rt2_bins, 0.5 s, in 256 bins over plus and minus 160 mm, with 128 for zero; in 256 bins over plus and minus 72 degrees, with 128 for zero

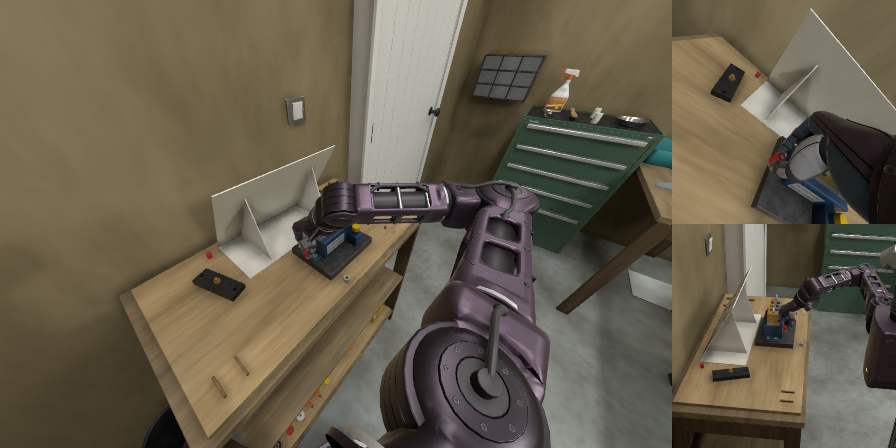R 406 -309 157, 0 0 -100, 100 -8 0, 3, tips 13 28 105, 13 52 106, 5 37 56, -9 34 50, -18 34 45. Base. Head -49 39. Camera 106 -68 551, 50 -59 -63, -76 -65 0

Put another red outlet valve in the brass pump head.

0 144 102 161 128 125 156 255 128 128 128 128 128 128 128 128 128 128 128 128 128 128 128 128 128 128 128 128
